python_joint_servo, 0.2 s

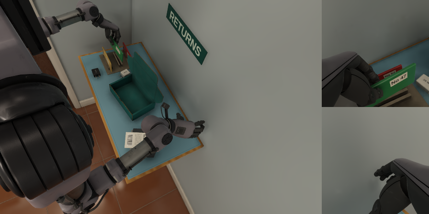R joints -12 1 110 148 39 -87, 504 -216 175, 73 24 -64, 43 -89 15, 96, tips 15 -12 123, 26 105 124, 5 106 125, -16 106 122, -40 102 103. L joints 5 33 87 56 -59 -13, 494 410 133, -5 -26 -96, -98 17 0, 2, tips 16 -37 124, 21 -55 125, 5 -54 125, -11 -52 121, -29 -50 109. Torso joints 668. Base. Camera 86 -358 912, 41 31 -86, 78 -61 14
right.servo_j([-0.218, 0.022, 1.918, 2.578, 0.683, -1.516])
right.gripper.move(0.096)
right.move_thumb(0.015, -0.012, 0.123)
right.move_index(0.026, 0.105, 0.124)
right.move_middle(0.005, 0.106, 0.125)
right.move_ring(-0.016, 0.106, 0.122)
right.move_little(-0.040, 0.102, 0.103)
left.servo_j([0.085, 0.574, 1.514, 0.970, -1.031, -0.218])
left.gripper.move(0.002)
left.move_thumb(0.016, -0.037, 0.124)
left.move_index(0.021, -0.055, 0.125)
left.move_middle(0.005, -0.054, 0.125)
left.move_ring(-0.011, -0.052, 0.121)
left.move_little(-0.029, -0.050, 0.109)
torso.move(0.668)
base.move(0.000, 0.000, 0.000)

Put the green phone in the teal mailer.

right.servo_j([-0.218, 0.021, 1.918, 2.576, 0.683, -1.515])
left.servo_j([-0.065, 0.540, 1.730, 0.725, -0.953, 0.018])
left.gripper.move(0.000)
left.move_thumb(0.018, -0.063, 0.112)
left.move_index(0.020, -0.038, 0.118)
left.move_middle(0.005, -0.048, 0.122)
left.move_ring(-0.011, -0.050, 0.120)
left.move_little(-0.029, -0.049, 0.109)
